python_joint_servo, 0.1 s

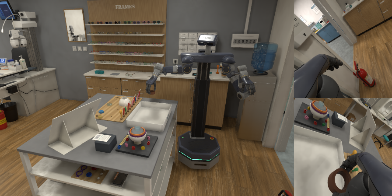R joints 90 86 -70 92 62 -82 40, 440 -551 1067, 0 0 -100, 74 -67 0, 51, tips 15 13 124, 24 78 125, 6 78 125, -10 43 56, -22 42 51. L joints 52 41 -33 134 28 -113 19, 416 289 1063, 22 3 -98, -96 -17 -22, 96, tips 15 12 123, 21 -106 124, 4 -106 125, -13 -107 122, -28 -104 102. Torso joints 580. Base. Camera 2115 -430 1688, -92 -9 -38, -9 100 -2
right.servo_j([1.564, 1.497, -1.225, 1.598, 1.080, -1.424, 0.698])
right.gripper.move(0.051)
right.move_thumb(0.015, 0.013, 0.124)
right.move_index(0.024, 0.078, 0.125)
right.move_middle(0.006, 0.078, 0.125)
right.move_ring(-0.010, 0.043, 0.056)
right.move_little(-0.022, 0.042, 0.051)
left.servo_j([0.913, 0.707, -0.583, 2.346, 0.488, -1.972, 0.329])
left.gripper.move(0.096)
left.move_thumb(0.015, 0.012, 0.123)
left.move_index(0.021, -0.106, 0.124)
left.move_middle(0.004, -0.106, 0.125)
left.move_ring(-0.013, -0.107, 0.122)
left.move_little(-0.028, -0.104, 0.102)
torso.move(0.580)
base.move(0.000, 0.000, 0.000)

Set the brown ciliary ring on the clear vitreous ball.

right.gripper.move(0.036)
right.move_thumb(0.016, 0.036, 0.120)
right.move_index(0.022, 0.066, 0.123)
right.move_middle(0.006, 0.066, 0.122)
right.move_ring(-0.010, 0.044, 0.055)
base.move(0.042, 0.005, -0.032)
